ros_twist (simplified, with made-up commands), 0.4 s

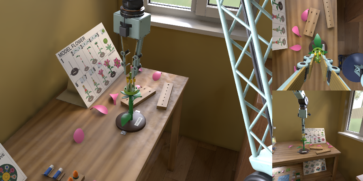R 613 -433 283, 1 1 -100, -98 19 -1, 24. Base. Camera 181 591 943, 31 -77 -57, -93 -38 1

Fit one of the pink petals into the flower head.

twist: {linear: {x: 0.002, y: -0.054, z: 0.084}, angular: {x: -0.05, y: 0.00, z: 0.02}}
gripper: {position: 0.024}
cmd_vel: {linear: {x: 0.000, y: 0.000}, angular: {z: 0.000}}
